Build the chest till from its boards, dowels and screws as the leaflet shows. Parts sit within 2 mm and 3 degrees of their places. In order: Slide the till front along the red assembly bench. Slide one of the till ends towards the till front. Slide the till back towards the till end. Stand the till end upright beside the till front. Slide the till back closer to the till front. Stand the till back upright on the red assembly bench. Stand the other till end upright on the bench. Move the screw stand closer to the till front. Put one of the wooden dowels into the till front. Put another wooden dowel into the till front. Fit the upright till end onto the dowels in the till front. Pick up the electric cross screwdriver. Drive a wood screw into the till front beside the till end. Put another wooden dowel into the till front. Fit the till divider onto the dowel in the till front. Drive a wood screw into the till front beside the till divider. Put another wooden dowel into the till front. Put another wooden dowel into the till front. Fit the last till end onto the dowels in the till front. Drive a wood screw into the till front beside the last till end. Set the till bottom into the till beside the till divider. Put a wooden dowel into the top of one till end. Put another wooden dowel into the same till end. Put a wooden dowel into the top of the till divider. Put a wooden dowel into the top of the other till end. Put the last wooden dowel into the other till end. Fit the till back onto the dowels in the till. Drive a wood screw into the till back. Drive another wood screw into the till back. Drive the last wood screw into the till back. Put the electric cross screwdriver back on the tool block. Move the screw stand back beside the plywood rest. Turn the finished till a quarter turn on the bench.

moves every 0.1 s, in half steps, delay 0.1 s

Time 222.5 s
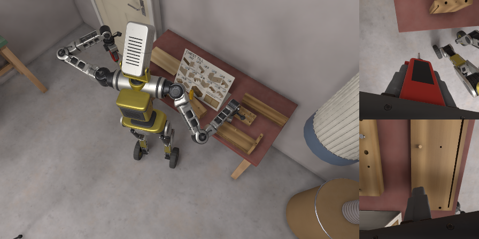C565 R576872430501600500464500407000e526825379 L385818526500600500555500417042e321783499

R402466586501448502500
R412464591501448502500
R425466603501448502500
R436466612501450502500
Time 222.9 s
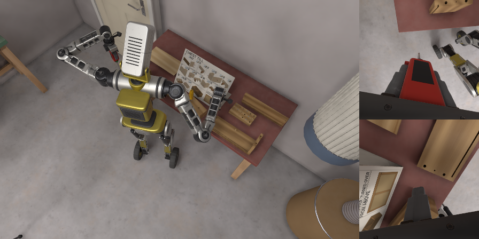C565 R552863452500600499508499400000e536824386 L385818526500600500555500417042e321783498

R438468611501454502500
R433472609501456502500
R440476585501466502500
R460484549500480500500
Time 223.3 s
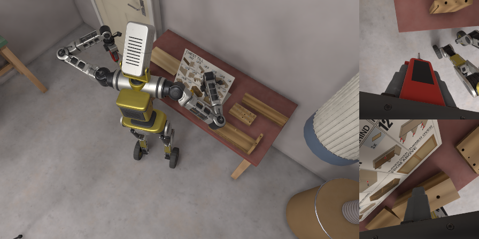C565 R538857475500600499541499409000e559812409 L385818526500600500555500417042e321783498

R472490530503486501500
R475492525503488501500e523458539
R474492523501490502500e518468540
R476492523501492502500e509494539
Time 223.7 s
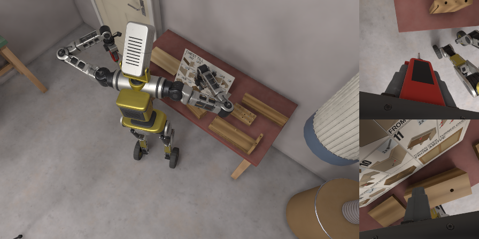C565 R531855482501600499551499414000e564803419 L385818526500600500555500417042e321783498

R477494525501490502500e500526538
R474494523500490500500
R474492523500490500500
R467492526500486500500
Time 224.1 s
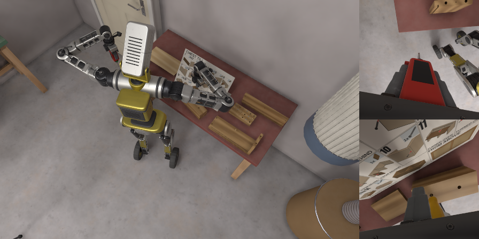C565 R527853486500600499557499418000e564809426 L385818526500600500555500417042e321782498

R438486536500476500500
R407478544501466502500e460564621
R390472543502458499500e465522636
R382470531502454499500e466484638
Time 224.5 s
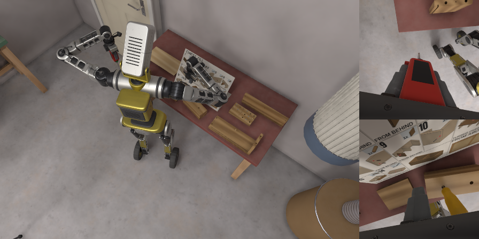C565 R510849495500600499573500432000e556823453 L385819526500600500555500417042e321783499

R396474518500458500500e465476615
R427484508499470503500e469482578
R457492504499482503500e482490542
hold
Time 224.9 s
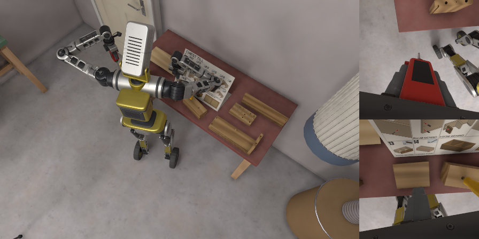C565 R490844499501600499589499455000e549819472 L385819526500600500555500417042e321783498

hold
R499500498
hold
R500500500
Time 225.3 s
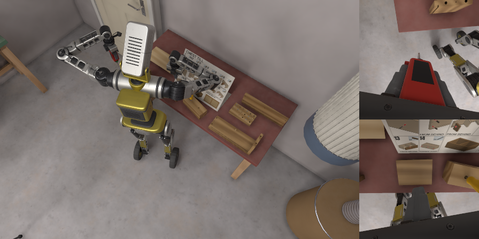C565 R489844499501600499590499456000e549819472 L385818526500600500555500417042e321783498

hold
R498498507503500501500
R495494516e503486509
R492490526504500501500e504466520
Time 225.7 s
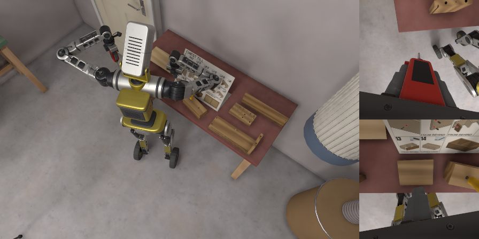C565 R489844500500600500590500456000e549819472 L385818526500600500555500417042e321783498

R491486535507500502500e505458521
R489482544509502501500e506454523
R490480552511502501500e503444527
R490476558511504501500e503434527
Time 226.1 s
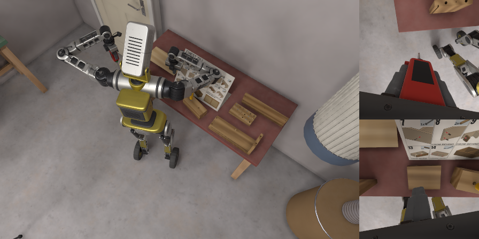C565 R486840509499600506590503456000e550810477 L385818526500600500555500417042e321783498

R493470561513506502500e499428523
R500466563515506501500e499426517
R504464562515508501500e501430510
R507464559515508501500e500436506
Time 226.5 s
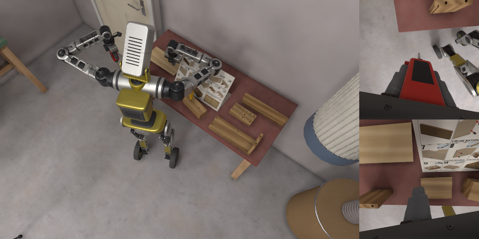C565 R486834522499599515588508453000e550794482 L385819526500600500555500417042e321783498

R507466552515508501500e497442503
R508468544513508500500e496448501
R510474535511506501500e501460496
R508482523508504499500e503476495
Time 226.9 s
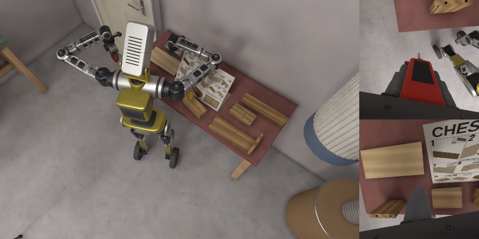C565 R487827533500597525585513448000e549781483 L385819526500600500555500417042e321782498

R506490511e501488497
hold
hold
hold
R495518491496488495540
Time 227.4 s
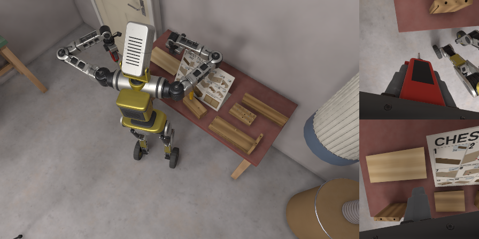C565 R488825536501596528584514448000e549778483 L385818526500600500555500417042e321783498

R489540480490476489540
R484570470480460479540
R480592458474444473540
R480600452470436472540
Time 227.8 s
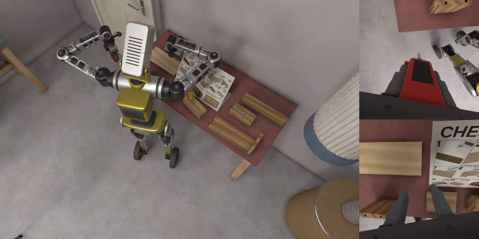C565 R485836531507598518595499469055e545783488 L385818526500600500555500417042e321783498

R483598449466434475540
R481596449463434479530e455536536
R477594449460434482500e442534541
R473590450458436487500e440544535
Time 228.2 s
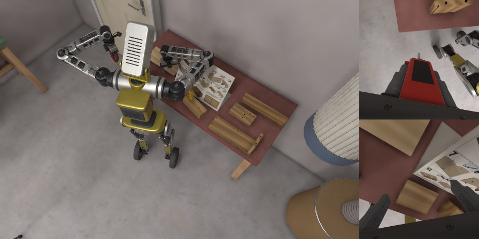C565 R482856521519598501597481515110e537789494 L385818526500600500555500417042e321782498

R473582452457438491500e438552529
R474574454456440494500e437546525
R475568458459446497500
R482546470468460500500
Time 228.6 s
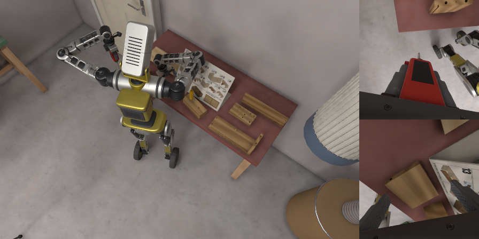C565 R475876509533592479572490568110e520802502 L385819526500600500555500417042e321783498

R490526482479476501500
R496512493492488501500
R499504498498496501500
hold
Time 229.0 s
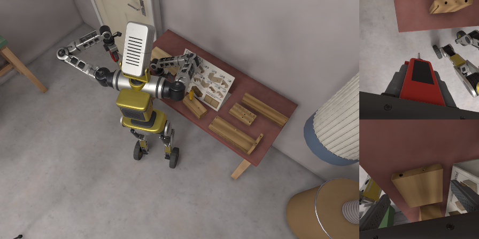C565 R473882505538589473560500580110e516805503 L385818526500600500555500417042e321783498

R500500500
hold
hold
R507506496
R515512493499502498500
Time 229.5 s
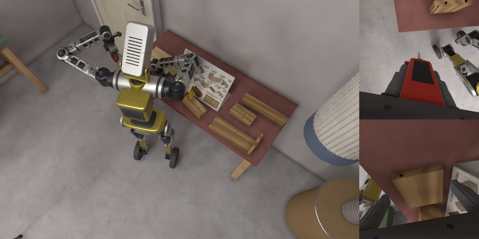C565 R473882505537589473560500580110e516805503 L385818526500600500555500417042e321783498

R516518490
R516524490
R514524491
R512522492
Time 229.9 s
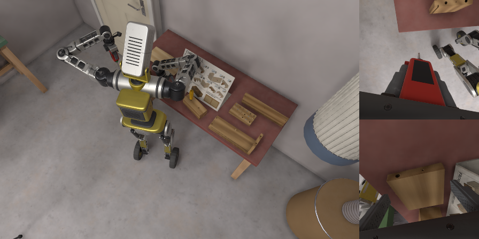C565 R477887503538588472560500580110e519807501 L385818526500600500555500417042e321783498

R508520493
R507516496
R506512498
R504506499
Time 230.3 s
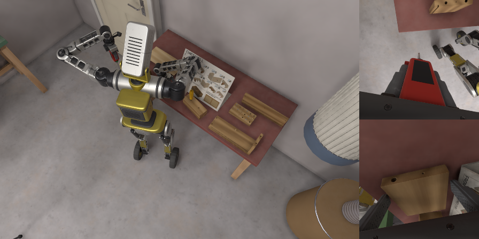C565 R478890502538588472560500580110e520809501 L385818526500600500555500417042e321783498

R501502497
R501500497500502500460
R502500499500502500460
R500500500500500500460
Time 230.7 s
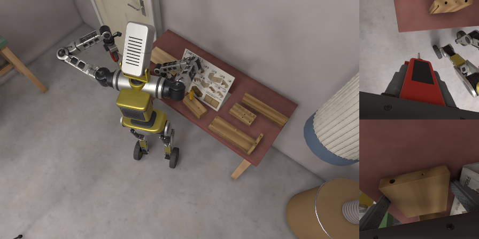C565 R479891502538588472561500579100e520809500 L385818526500600500555500417042e321783498

R500500500500498500490
R500500500500500500490
R500496500500500500490
R498488501
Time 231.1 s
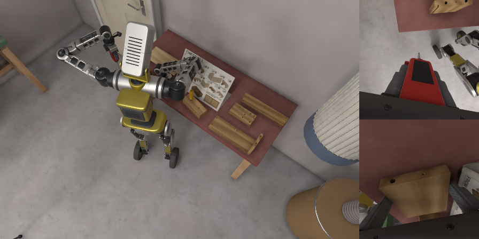C565 R479891502538588472561499579100e520809500 L385818526500600500555500417042e321783498

R498474501
R500462500
R500454500
R501450497
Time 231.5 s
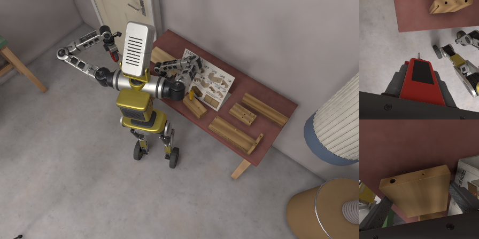C565 R479885502537588472561499580100e522805501 L385818526500600500555500417042e321783498

R502460499
R500474500
R498488501
R500496500
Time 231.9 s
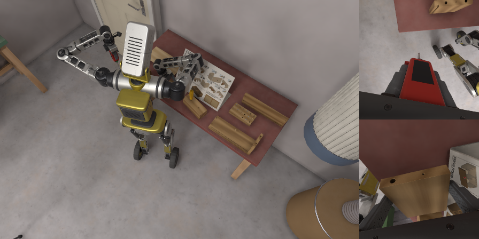C565 R479877502538588472561499579100e523802501 L385818526500600500555500417042e321783498

hold
hold
R500478500
R500450500e508466504
R500416500e511450503
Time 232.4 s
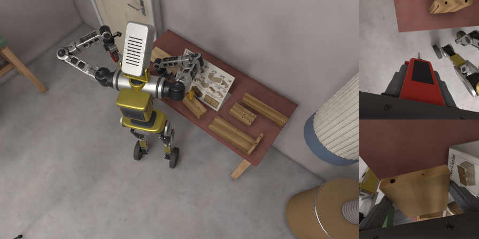C565 R479874502538588472561500580100e524799501 L385819526500600500555500417042e321783499

R500388500e516440499
R502372499e512410498 Le499496498
R501368496497500499500e505396496
R499370496e501402489
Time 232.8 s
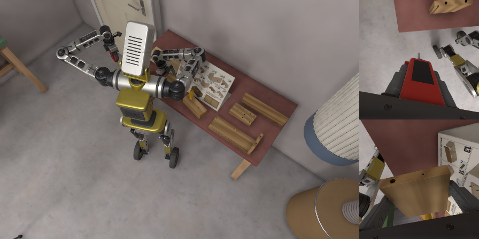C565 R479852502537589472561499580100e527786501 L385819526500600500555500417042e321782498

R498378501e499406484
R500404500e499430484
R500436500e501462489
R500468500e501486496
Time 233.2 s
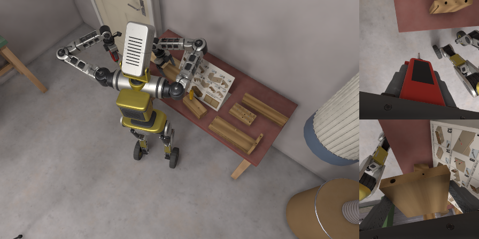C565 R479825501537588472561500579100e527765497 L385818526500600500555500417042e321782498

Re501494497
hold
R500500500
B499500499
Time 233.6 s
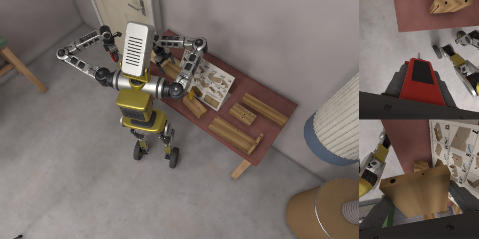C565 R479823501538588471561500579100e527765497 L385819526500600500555500417042e321782498

B492500492
B480500478
R501498496 L501496496 B466501463
B455502450
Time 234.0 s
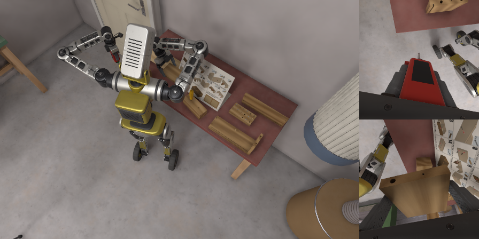C565 R481823491536588469566500575100e529765483 L389819522500600499550500413042e323782498

R500498496 L501496497 B446503441
B442503437
B442503436
L499498498 B446503440
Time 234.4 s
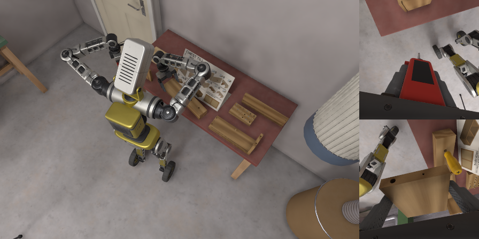C565 R483823457529588463579500562100e528765441 L398818505500600500533500405042e330782494

B453503447
B462502458
B475501472
B489500488
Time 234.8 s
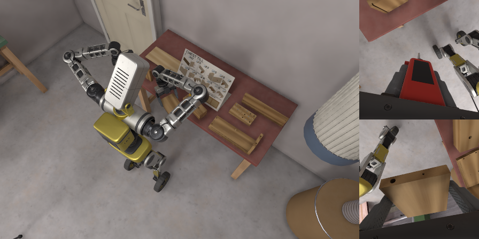C565 R480822435524588460586500551100e524765416 L402818493500600500520500402042e333782492

R501500504 L500500503
hold
hold
hold
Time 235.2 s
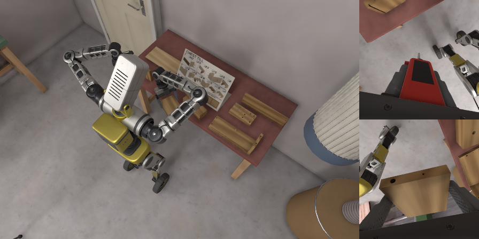C565 R480823434524588459586500550100e523765412 L403819493500600500520500402042e333782491

hold
hold
R522506494502512490500e501480489
R548516488506528479500e507470475
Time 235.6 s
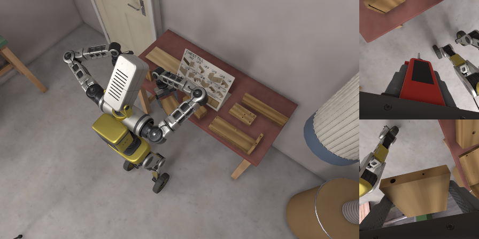C565 R482823434525588459588497547100e523763411 L403818493500600500519500402042e333782491

R578526480510544465500e520484465
R601534473512558455500e519480457
R612538474516564449500e514474458
R614538475519564446500e515486466
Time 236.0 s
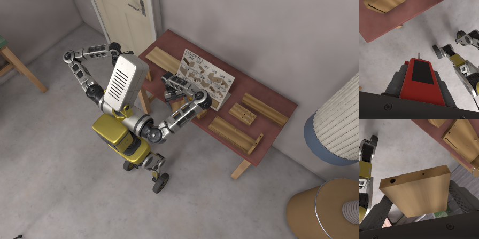C565 R503831428534582455593465506100e527758402 L403818493500600500519500402042e333782491

R614538473522562443500e522508468
R614538473525562444500e526522466
R615538474527560442500e523524472
R617534476528558441500e519518476
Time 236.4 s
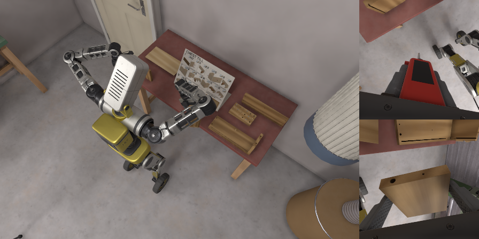C565 R528840422545574450562434457100e532762395 L403818493500600500519500402042e333782491

R614530478531554441500e520526474
R612530479533552440500e523540475
R612530477535552440500e523548472
R612528477540550439500e522554470
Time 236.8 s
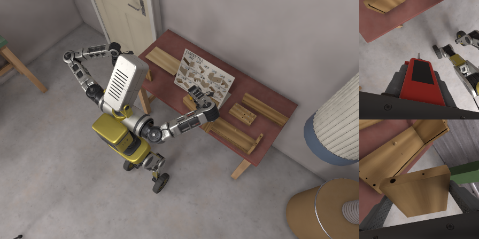C565 R553847417555565447505434425100e537770389 L403819493500600500519500402042e333782491

R612528477541546438500e521560466
R611528475541544438500e516562473
R607528476543542439500e510554481
R596526480541536443500e507552486
